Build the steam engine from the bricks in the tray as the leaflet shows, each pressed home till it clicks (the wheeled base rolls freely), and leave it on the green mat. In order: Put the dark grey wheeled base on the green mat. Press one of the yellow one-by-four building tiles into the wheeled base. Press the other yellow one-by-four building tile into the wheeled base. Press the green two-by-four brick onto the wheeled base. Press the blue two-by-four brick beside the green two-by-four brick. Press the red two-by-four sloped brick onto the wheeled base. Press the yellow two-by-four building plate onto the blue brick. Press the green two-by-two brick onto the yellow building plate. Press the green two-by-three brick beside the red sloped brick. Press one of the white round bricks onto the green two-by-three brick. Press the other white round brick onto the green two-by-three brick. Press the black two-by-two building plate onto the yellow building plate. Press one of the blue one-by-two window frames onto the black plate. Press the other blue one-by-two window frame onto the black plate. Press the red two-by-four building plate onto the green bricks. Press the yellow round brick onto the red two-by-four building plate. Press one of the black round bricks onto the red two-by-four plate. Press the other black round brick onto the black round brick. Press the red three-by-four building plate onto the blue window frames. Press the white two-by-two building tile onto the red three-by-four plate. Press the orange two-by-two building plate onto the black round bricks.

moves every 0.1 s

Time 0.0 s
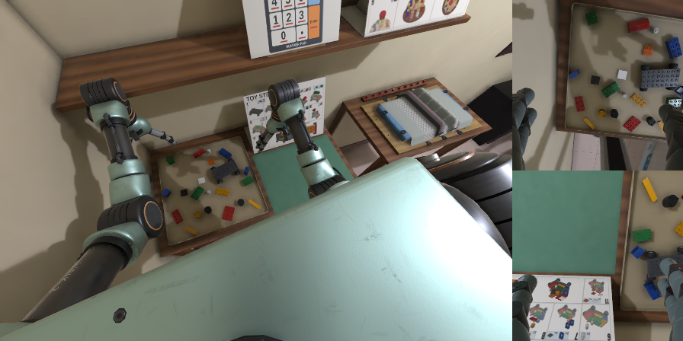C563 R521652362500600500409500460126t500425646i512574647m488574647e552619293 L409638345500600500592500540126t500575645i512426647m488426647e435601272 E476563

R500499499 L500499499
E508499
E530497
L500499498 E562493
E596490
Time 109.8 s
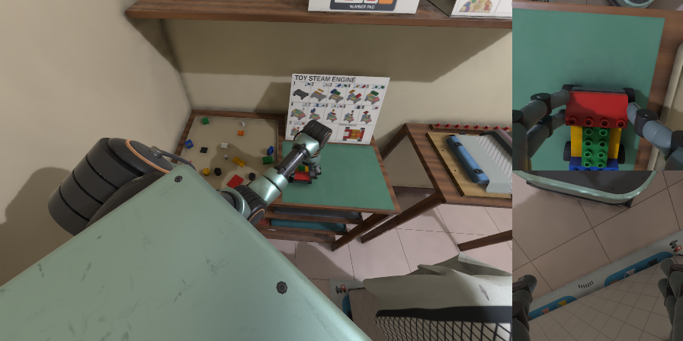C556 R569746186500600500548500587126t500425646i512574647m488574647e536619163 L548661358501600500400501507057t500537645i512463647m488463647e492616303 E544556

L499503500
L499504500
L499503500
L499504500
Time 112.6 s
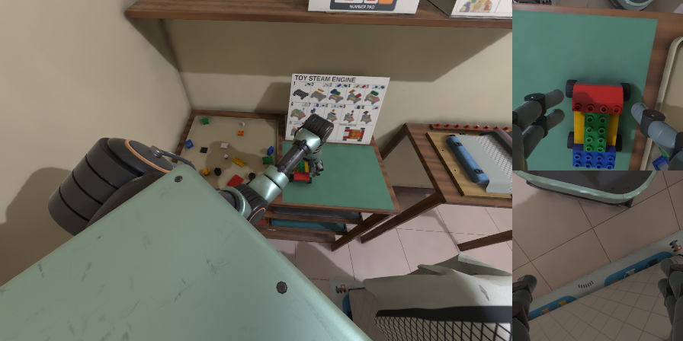C556 R569746186500600500548500587126t500425646i512574647m488574647e536619163 L549656359502600500400502507072t500545646i512457647m488456647e493616303 E544556

hold
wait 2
Lt500504501i500495501m500495501
Lt500514502i500485502m500486502
Lt500522501i500481501m500481501
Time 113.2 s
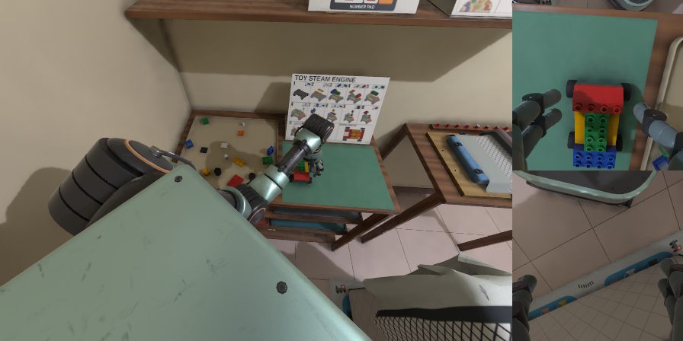C556 R569746186500600500548500587126t500425646i512574647m488574647e536619163 L549656359502600500400502507083t500551647i512450648m488450648e493616303 E544556

Lt500524499i500476499m500476499
Li500483498
Lm500490498
Lt500503499
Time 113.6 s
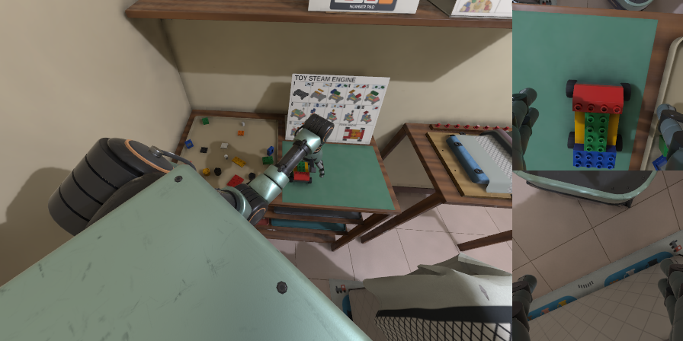C556 R569746186500600500548500587126t500425646i512574647m488574647e536619163 L549656359502600500400502507126t500573646i512428647m488428647e493616303 E544556

hold
L497499500t500496500i500504500m500504500
L488499504500497500500t500488500i500512500m500512500
L475499509500493500500t500488500m500512500
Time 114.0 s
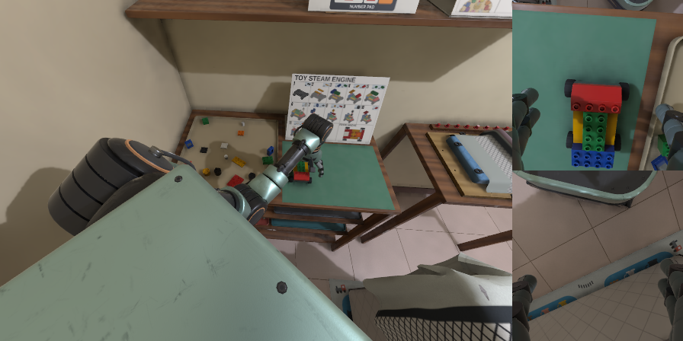C556 R569746186500600500548500587126t500425646i512574647m488574647e536619163 L547656359502600501400502506120t500569646i512432647m488432647e492616304 E544556

L459499516500487500500t500490499i500510499m500511499
L447499520499481500500t500493500i500510500m500511500
L443499522499476500500t500495500i500511500m500512500
L442500522499473500500t500495500i500512500m500512500
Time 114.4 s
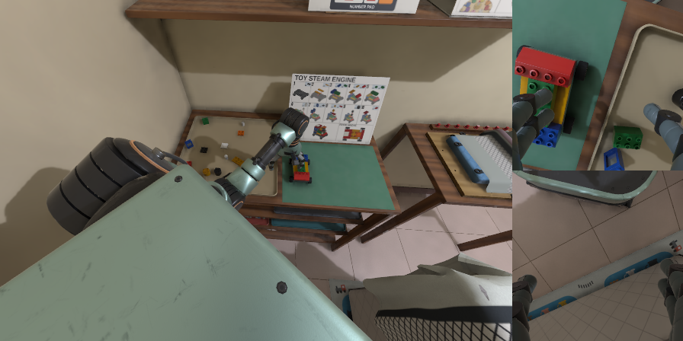C556 R569746186500600500548500587126t500425646i512574647m488574647e536619163 L528655367502600500402502481095t500558646i512446647m488447647e475619311 E544556

L442500522499471501500t500494499i500511498m500512496
L444499521500472501500t500492500i500512493m500512491
L443499522500472501500t500492500i500512487m500514485
L442499522500472500500t500491497i500512486m500511488
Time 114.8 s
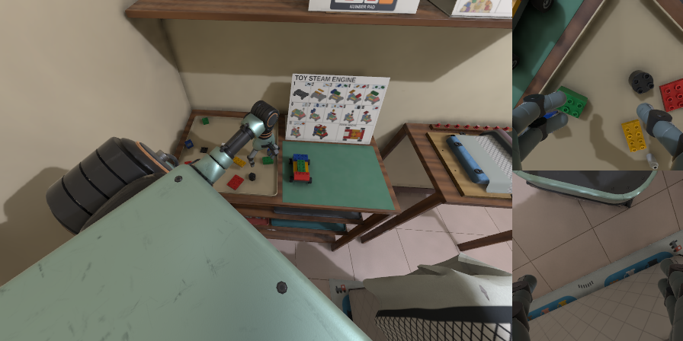C556 R569746186500600500548500587126t500425646i512574647m488574647e536619163 L505656376501600501417501444069t500550646i512463640m488465638e451615320 E544556

L443499522500475500500t500491493i500504493m500503493
L448499519500479500500t500491490i500503496m500503498
L458499515499485500500t500487487i500503499
L469498511500490500500t500490494i500501499m500503499
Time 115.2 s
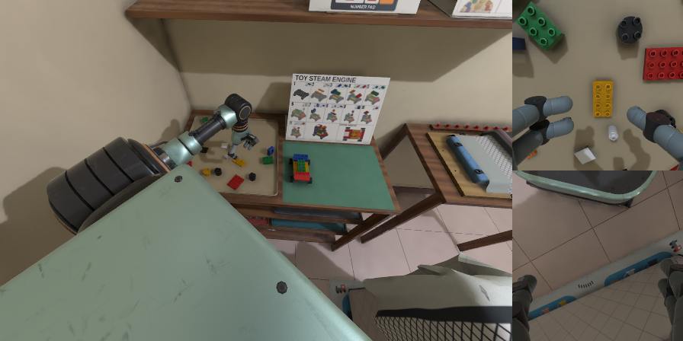C556 R570745186500600500548500587126t500425646i512574647m488574647e537619163 L484656384501600500438500422049t500536635i512469631m488470631e430603326 E544556

L483499506t500493501i500506498m500507498
Lt500503502i500501500m500499500
Lt500501496m500498501
Lt500500495m500497501
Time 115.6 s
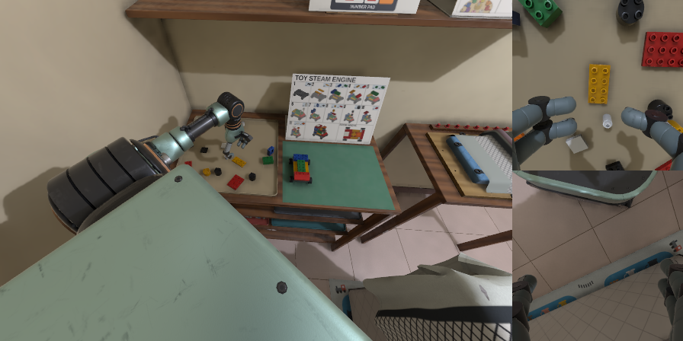C556 R570746186500600500548500587126t500425646i512574647m488574647e536619163 L480656386501600500441501419042t500532634i512472630m488473630e426600327 E544556

Lt500500498i500501499m500501500
Lt500494499i500506498m500506498
Lt500497499i500501500m500501500
Lt500500499i500498501m500498501
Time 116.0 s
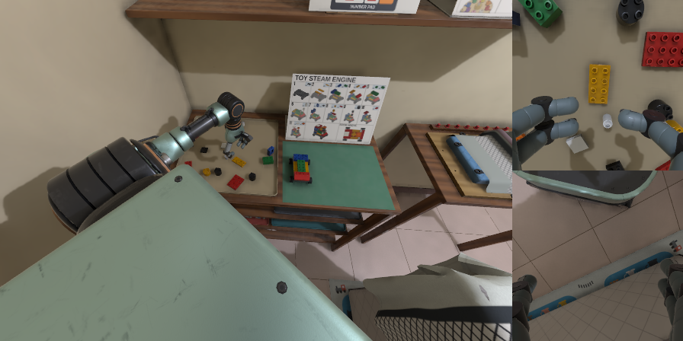C556 R570746186500600500548500587126t500425646i512574647m488574647e536619163 L480656386500600500441501419037t500528630i512474630m488474630e426600327 E544556

hold
Lm500498500
Li500499500
hold
L501505498
L503516496
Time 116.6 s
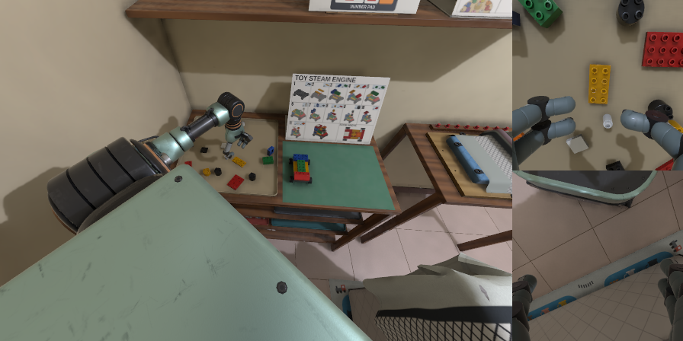C556 R570746186500600500548500587126t500425646i512574647m488574647e536619163 L480656386500600501441501419042t500530629i512471631m488472630e426600327 E544556

L504529495
L502537497
L501536498
L500529499
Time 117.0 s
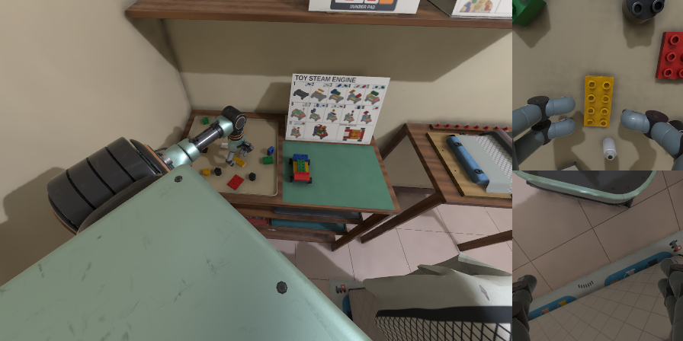C556 R570746186500600500548500587126t500425646i512574647m488574647e536619163 L481670385501600500441500419042t500530629i512471631m488472630e432607322 E544556

L500518499
L499508499
hold
L499499499
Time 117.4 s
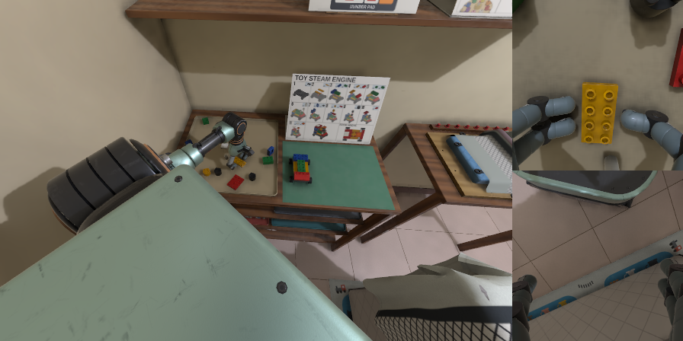C556 R570746186500600500548500587126t500425646i512574647m488574647e536619163 L481675385500600500441501419042t500530629i512471631m488472630e434609321 E544556

hold
hold
L500500500
hold
L500500499
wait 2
Lt500494500i500505500m500505500
hold
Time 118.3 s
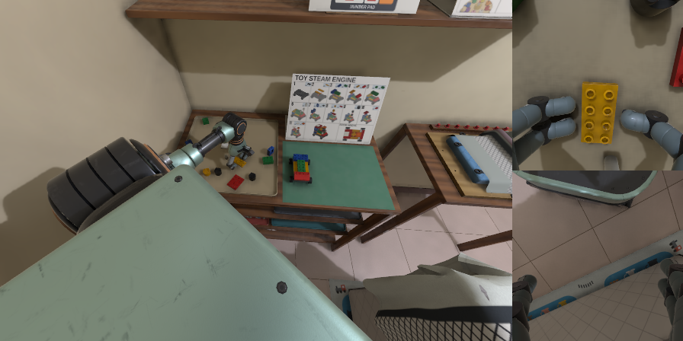C556 R570746186500600500548500587126t500425646i512574647m488574647e536619163 L481675385501600501441501419042t500530629i512472630m488472630e434609321 E544556

hold
Lt500497500i500505500m500505500
Li500505500
Lt500498500m500505500
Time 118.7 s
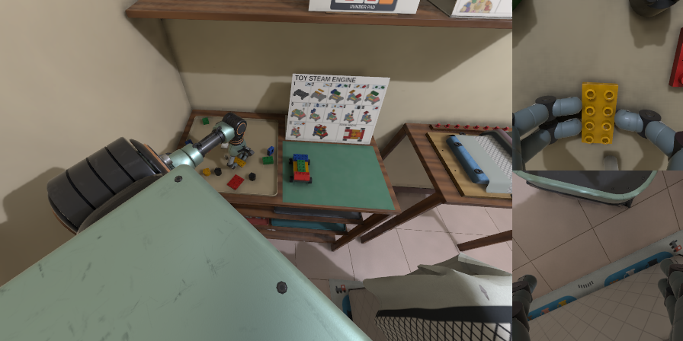C556 R570746186500600500548500587126t500425646i512574647m488574647e536619163 L481675385500600500441501419029t500524629i512478630m488478630e434609321 E544556

Lt500502500i500499500m500500501
Lt500499499i500501499m500502499
Lt500495497i500504498m500503498
Lt500493497i500506498m500505498
L500498499
L500495500t500493498i500506498m500506498
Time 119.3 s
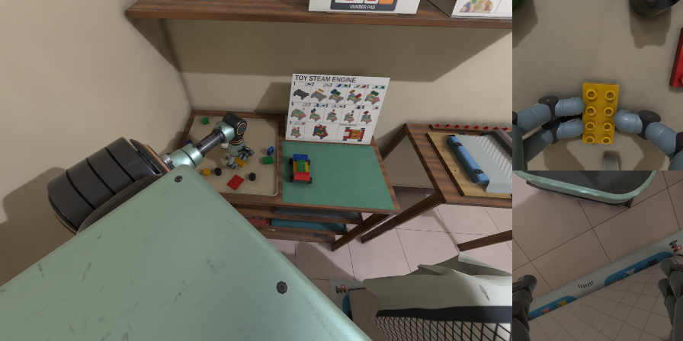C556 R570746186500600500548500587126t500425646i512574647m488574647e536619163 L481675385500600500441501419026t500524628i512480630m488480630e434609321 E544556

L500489500t500492498
L501481500i500506498m500506498
L507470499500497501500t500492497
L518461499499494500500
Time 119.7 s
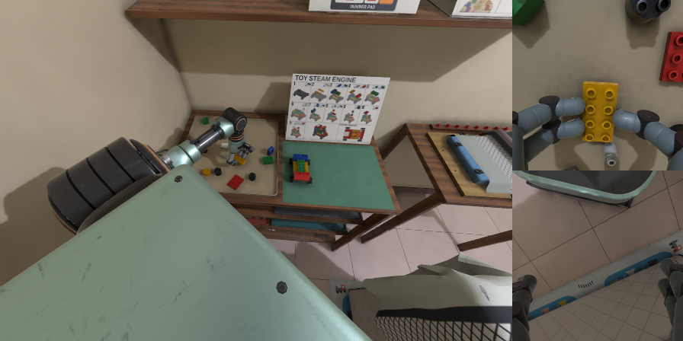C556 R570746186500600500548500587126t500425646i512574647m488574647e536619163 L482668385500600500442500419026t500523629i512481630m488481630e432607322 E544556

L533461499499491500500
L546471498500489500500
L556481498500487500500
L559488498500485501500
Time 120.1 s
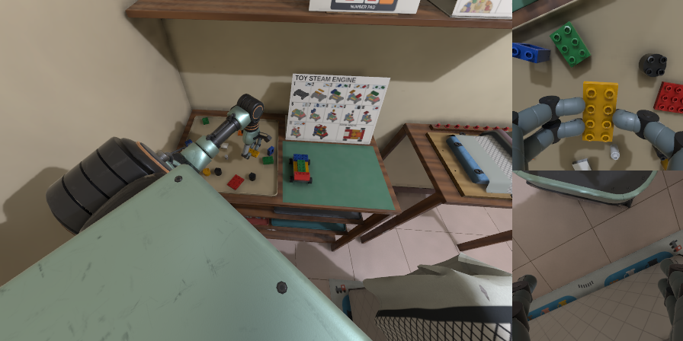C556 R570746186500600500548500587126t500425646i512574647m488574647e536619163 L499656384501600500455500411025t500523630i512481630m488481630e448610325 E544556

L559494498500485501500
L559497497500485500500
L559498497500485500500
L558499498501486500500
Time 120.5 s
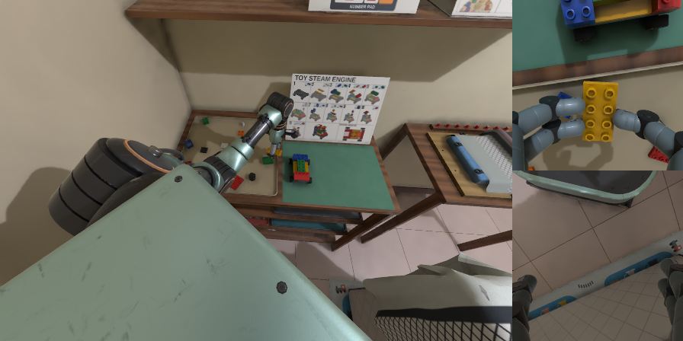C556 R569746186500600500548500587126t500425646i512574647m488574647e536619163 L523654384500600499475499403025t500523630i512481630m488481630e474611324 E544556

L557499498501488500500
L554499498501489500500
L543499498500492500500
L533499498500495500500
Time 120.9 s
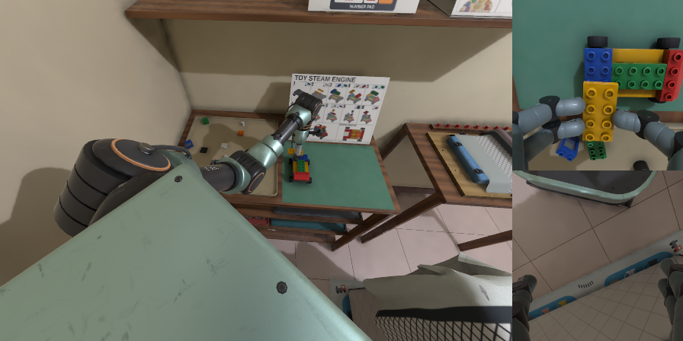C556 R569746186500600500548500587126t500425646i512574647m488574647e536619163 L545655383499600499490499400025t500523630i512481630m488481630e493604324 E544556

L521499499501497500500
hold
L501499499
L499499499500500499500
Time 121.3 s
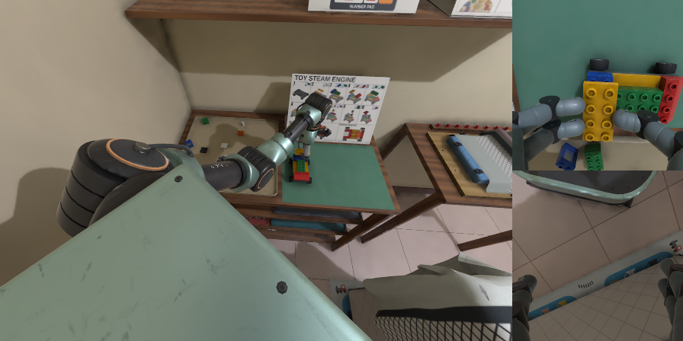C556 R569746186500600500548500587126t500425646i512574647m488574647e536619163 L551655383499600500493500400025t500523630i512481630m488481630e498601324 E544556

hold
L499499500
L499502500
L498508500500500499500
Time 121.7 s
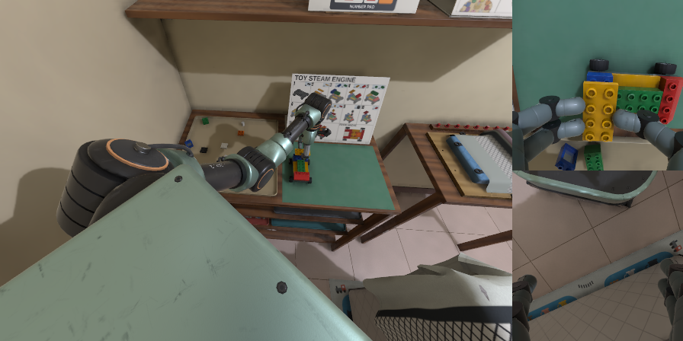C556 R569746186500600500548500587126t500425646i512574647m488574647e536619163 L551655383499600500493500400025t500523630i512481630m488481630e498601324 E544556

L498511500
L498511500500500499500
L500507500
hold
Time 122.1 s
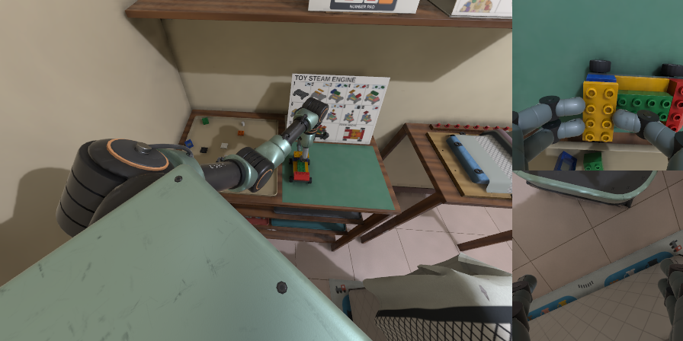C556 R569746186500600500548500587126t500425646i512574647m488574647e536619163 L550660383501600499493499400025t500523630i512481630m488481630e497602324 E544556

hold
L499498499
hold
hold
L499501499
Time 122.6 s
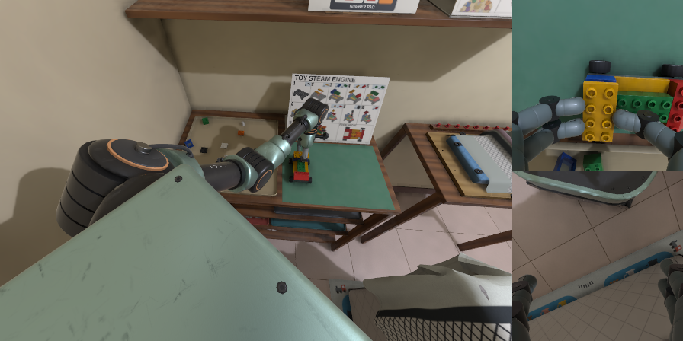C556 R569746186500600500548500587126t500425646i512574647m488574647e536619163 L550660383501600500493500400025t500523630i512481630m488481630e497602324 E544556

L499502499
L499503499
L499503499
L499503499
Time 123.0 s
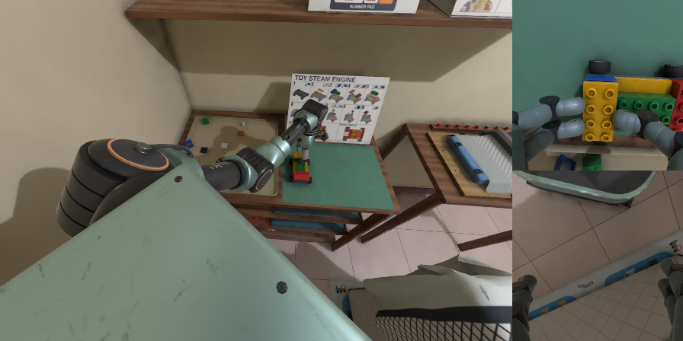C556 R569746186500600500548500587126t500425646i512574647m488574647e536619163 L550661383501600499493500400025t500523630i512481630m488481630e497602324 E544556

L499502499
L499503499
L499504499
L499505499
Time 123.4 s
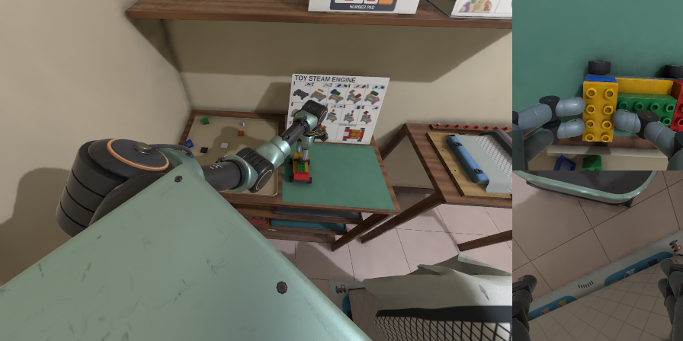C556 R569746186500600500548500587126t500425646i512574647m488574647e536619163 L551661384501600500493500400026t500523629i512481630m488481630e498602324 E544556

L499506499
L499507499
hold
hold
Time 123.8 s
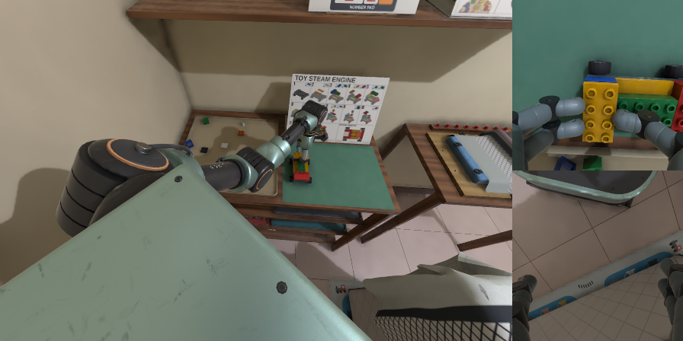C556 R570746186500600500548500587126t500425646i512574647m488574647e536619163 L551662384501600500493500400026t500523629i512481630m488481630e498602324 E544556

hold
L499502499500500500500t500494497i500505499m500504499
L499499500t500498499i500502500m500502500
Lt500501500i500499500m500499500
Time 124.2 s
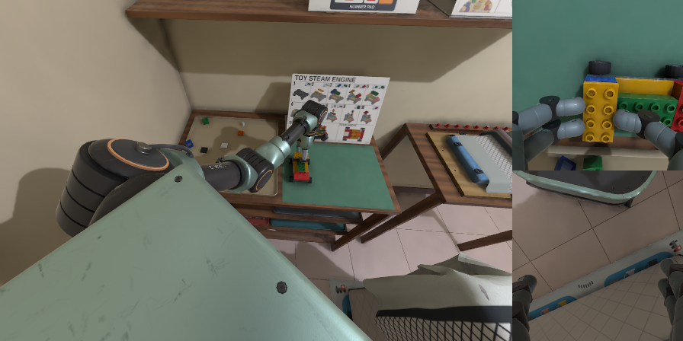C556 R569746186500600500548500587126t500425646i512574647m488574647e536619163 L550661384501600500493500400026t500523629i512481630m488481630e497602324 E544556

L499499500t500502500i500498500m500498500
Lt500504500i500496500m500496500
L499498499t500505500i500495500m500495500
Lt500503500i500495500m500496500
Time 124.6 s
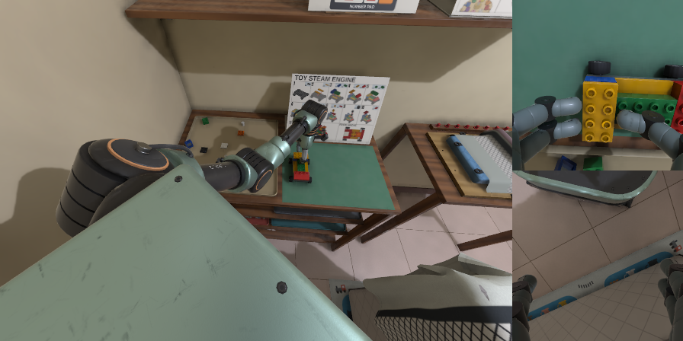C556 R569746186500600500548500587126t500425646i512574647m488574647e536619163 L550661384501600500493500400034t500528629i512477630m488477630e497602324 E544556

Lt500501500m500497500
Lm500498501
L499497499i500499501
L499493498
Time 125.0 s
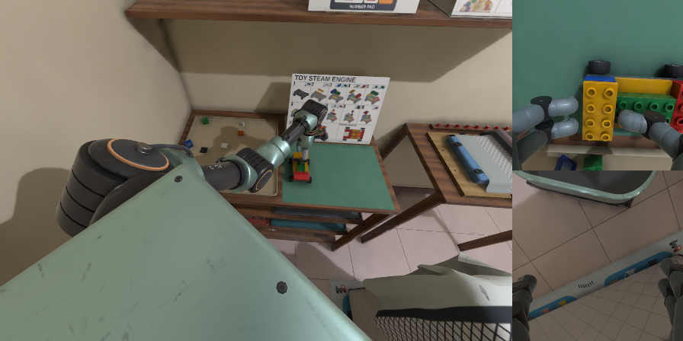C556 R569746186500600500548500587126t500425646i512574647m488574647e536619163 L550661383501600500493500400037t500528629i512474630m488474631e497602324 E544556

L498489496
L499491497
L499496498
L500499499500500501500
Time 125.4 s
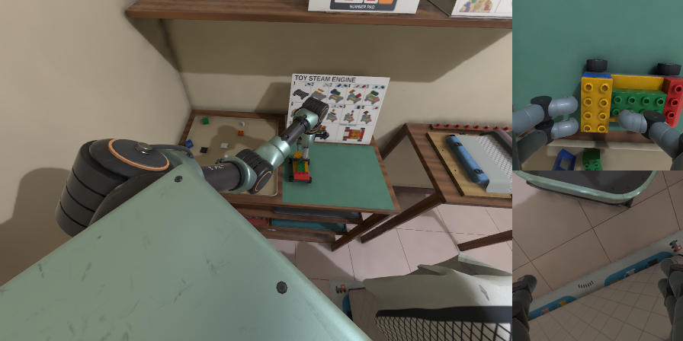C556 R569746186500600500548500587126t500425646i512574647m488574647e536619163 L550658383501600500493500400037t500528629i512474631m488474631e497603323 E544556

L499499499
hold
Lt500495501i500504500m500504500
Lt500494501i500505500m500505500
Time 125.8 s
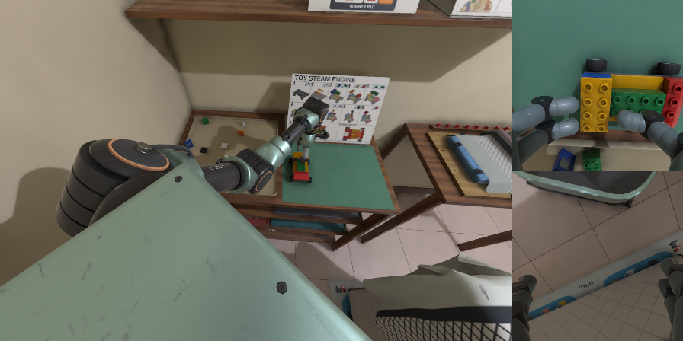C556 R569746186500600500548500587126t500425646i512574647m488574647e536619163 L550658383500600500493500400033t500525630i512475631m488476631e497603323 E544556

Lt500495500i500505500m500505500
Lt500497500i500505500m500505500
Li500505500m500505500
Lt500498500i500505500m500505500
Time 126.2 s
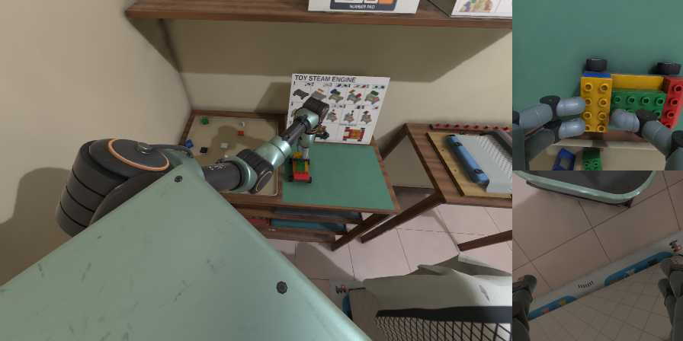C556 R569746186500600500548500587126t500425646i512574647m488574647e536619163 L550658383500600500493500400023t500522630i512481631m488482631e497603323 E544556

Lt500497500i500505500m500505500
Lt500496500i500505500m500505500
Lt500496500i500505500m500505500
Lt500496500i500505500m500505500
